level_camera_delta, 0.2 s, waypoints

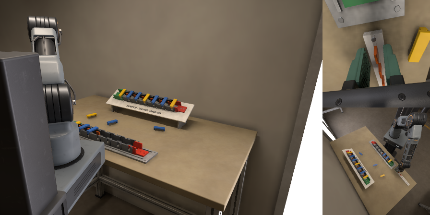R -509 449 1079, 0 100 1, -51 1 -86, 23. Base. Camera 489, 1 33 95, 100 -3 0

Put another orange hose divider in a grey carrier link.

R500501501500499500477 B500500500
